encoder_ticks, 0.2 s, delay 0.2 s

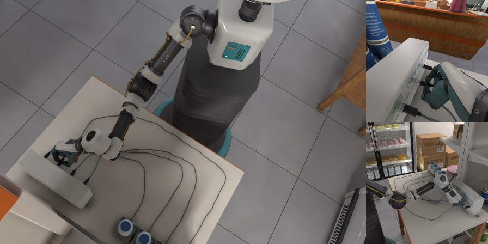R joints 33 26 64 -21 -81 113, 540 -583 45, 46 -20 -86, -40 -92 0, 2, tips 17 34 106, 18 57 108, 6 45 63, -10 43 56, -22 42 51. Torso joints 390. Base. Camera 868 -269 1399, -40 9 -91, -14 98 16
2427,2346,2780,1811,1124,3331,2,17,34,106,18,57,108,6,45,63,-10,43,56,-22,42,51,390,0,0,2048

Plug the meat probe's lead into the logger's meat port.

2456,2335,2740,1795,1138,3330,0,20,57,92,23,36,93,6,45,63,-11,43,56,-21,42,51,390,0,0,2048
